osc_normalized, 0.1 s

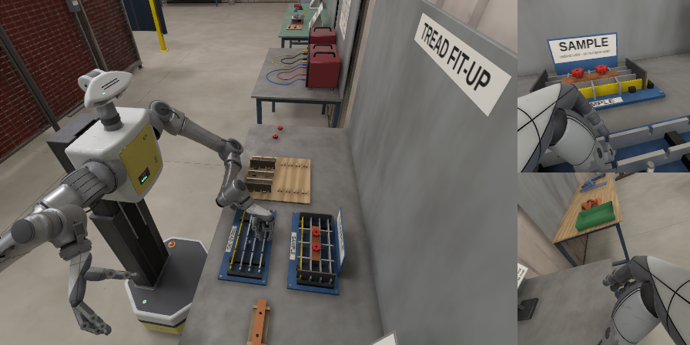R 340 -532 314, 78 3 -62, -19 -94 -29, 104, tips 9 -10 133, 25 112 135, 7 113 135, -11 113 131. L 618 -106 23, 13 -50 -86, -99 -9 -9, 4, tips 16 -36 133, 17 -67 135, 7 -47 72, -11 -45 65. Base. Camera 730 -753 959, -14 74 -66, 99 17 -3

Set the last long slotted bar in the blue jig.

[0.000, 0.000, 0.000, 0.000, 0.000, 0.000, -1.00, 0.000, 0.000, 0.000, 0.000, 0.000, 0.000, 0.000, 0.000, 0.000, 0.000, 0.000, 0.000, -0.001, 0.000, 0.028, 0.000, 0.000, 0.000, 0.86, 0.000, 0.000, 0.000, 0.000, 0.000, 0.000, -0.003, 0.002, 0.018, 0.000, 0.003, 0.008, 0.000, 0.000, 0.000]
